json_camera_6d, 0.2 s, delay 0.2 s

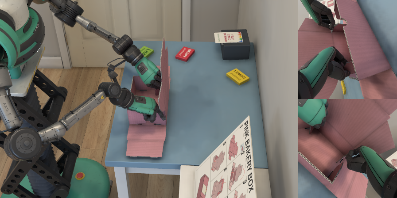R -1 75 1671, 14 71 69, 97 -22 3, 0, tips 31 81 86, 10 101 125, 5 40 63, -10 38 59, -21 38 55. L 51 -47 1810, 68 41 61, -26 -64 72, 1, tips 4 -29 124, 18 -44 123, 6 -45 62, -10 -43 56, -22 -41 51. Base. Camera 2080, -5 -74 -67
{"right": {"position": [-0.001, 0.075, 1.671], "rotation": [-0.175, -0.664, 0.727, 0.974, -0.225, 0.030], "gripper": 0.000, "thumb": [0.031, 0.081, 0.086], "index": [0.010, 0.101, 0.125], "middle": [0.005, 0.040, 0.063], "ring": [-0.010, 0.038, 0.059], "little": [-0.021, 0.038, 0.055]}, "left": {"position": [0.051, -0.047, 1.810], "rotation": [-0.688, 0.649, 0.323, -0.261, -0.638, 0.725], "gripper": 0.001, "thumb": [0.004, -0.029, 0.124], "index": [0.018, -0.044, 0.123], "middle": [0.006, -0.045, 0.062], "ring": [-0.010, -0.043, 0.056], "little": [-0.022, -0.041, 0.051]}, "base": [0.000, 0.000, 0.000]}

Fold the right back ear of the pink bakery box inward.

{"right": {"position": [-0.043, 0.046, 1.633], "rotation": [-0.348, -0.624, 0.700, 0.937, -0.259, 0.235], "gripper": 0.000, "thumb": [0.031, 0.082, 0.085], "index": [0.015, 0.106, 0.124], "middle": [0.005, 0.040, 0.063], "ring": [-0.010, 0.038, 0.058], "little": [-0.020, 0.038, 0.055]}, "left": {"position": [0.046, -0.034, 1.813], "rotation": [-0.709, 0.631, 0.314, -0.247, -0.640, 0.728], "gripper": 0.000, "thumb": [0.018, -0.066, 0.110], "index": [0.023, -0.023, 0.110], "middle": [0.006, -0.045, 0.062], "ring": [-0.010, -0.043, 0.056], "little": [-0.021, -0.041, 0.052]}, "base": [0.000, 0.000, 0.001]}
